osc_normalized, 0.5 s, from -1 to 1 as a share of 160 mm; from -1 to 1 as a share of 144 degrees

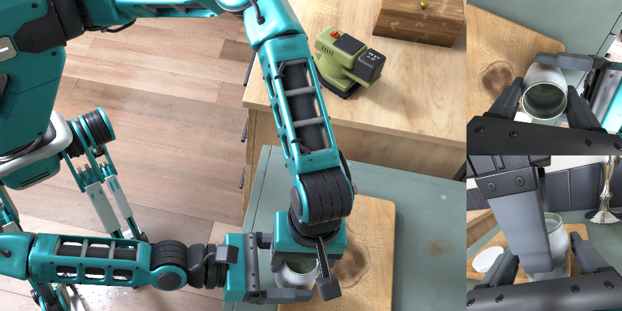R 559 317 68, 49 86 -14, 87 -50 0, 78. L 556 314 91, 0 0 -100, -56 -83 0, 64. Camera 741 68 791, -48 31 -82, 53 85 1

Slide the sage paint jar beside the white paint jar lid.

[-0.077, -0.116, 0.005, 0.000, 0.000, 0.000, -1.00, 0.008, 0.083, 0.056, 0.000, 0.000, 0.000, -0.06]
